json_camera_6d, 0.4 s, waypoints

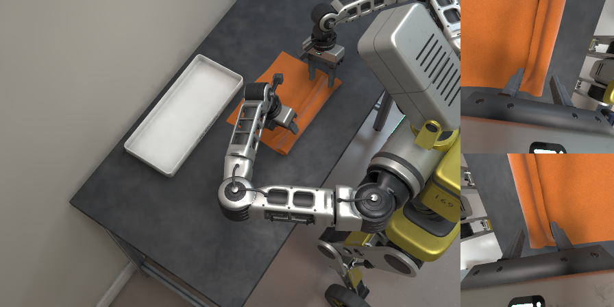R 267 -217 1667, 7 70 71, -78 -40 48, 53. L 156 -77 1606, 41 34 85, 77 37 -52, 53. Base. Camera 1481, -6 -43 -90
{"right": {"position": [0.267, -0.217, 1.667], "rotation": [-0.622, 0.587, -0.518, -0.780, -0.404, 0.479], "gripper": 0.053}, "left": {"position": [0.156, -0.077, 1.606], "rotation": [0.491, -0.865, 0.106, 0.767, 0.372, -0.522], "gripper": 0.053}, "base": [0.000, 0.000, 0.000]}

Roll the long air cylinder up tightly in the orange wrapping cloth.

{"right": {"position": [0.283, -0.188, 1.669], "rotation": [-0.517, 0.655, -0.551, -0.799, -0.600, 0.037], "gripper": 0.052}, "left": {"position": [0.173, -0.074, 1.608], "rotation": [0.515, -0.852, 0.092, 0.795, 0.435, -0.423], "gripper": 0.056}, "base": [0.000, 0.000, 0.000]}
